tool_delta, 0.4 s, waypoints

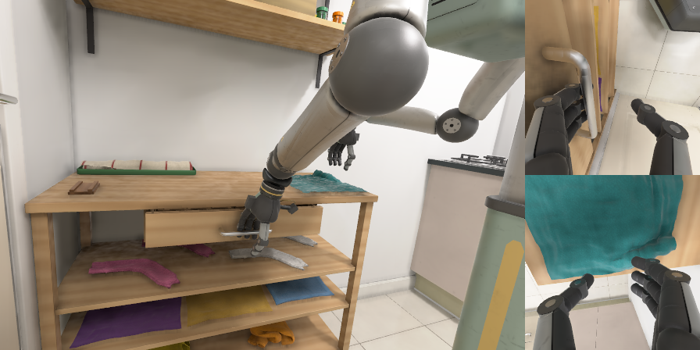R 335 128 1067, -4 100 9, -33 -9 94, 55, tips 0 -37 145, 23 36 147, 0 36 147, -23 35 147. L -4 308 655, -26 96 14, 31 21 -93, 56, tips 0 37 145, 23 -36 147, 0 -36 147, -23 -38 147. Base. Camera 1014, 2 19 98, 100 -8 0

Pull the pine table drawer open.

R500501501500501500501t500500500i500499500m500500500r500500500 L501537492500500501494t500500500i500500500r500504499 B500500499
